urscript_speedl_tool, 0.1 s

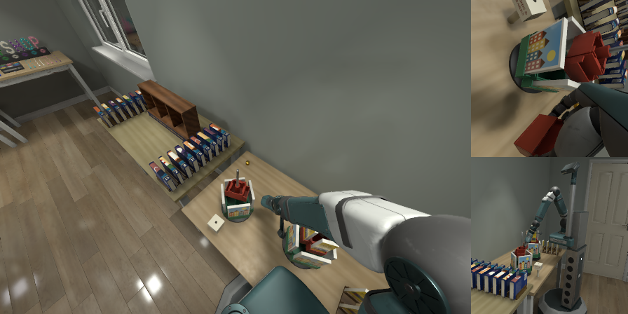R 178 685 275, 49 86 16, -73 30 62, 38, tips 15 10 124, 15 82 125, 6 44 64. Base. Head 55 50. Camera 873, 0 77 64, 100 0 0

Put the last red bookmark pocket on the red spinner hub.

speedl(in_tool([0.088, 0.080, -0.230, -0.22, -0.17, -0.44]), a=5)
rq_move(193)
set_thumb([0.000, 0.000, 0.000])
set_index([0.000, 0.000, 0.000])
set_middle([0.000, 0.000, 0.000])
set_base([0.000, 0.000, 0.00])
set_head([0.00, 0.00])
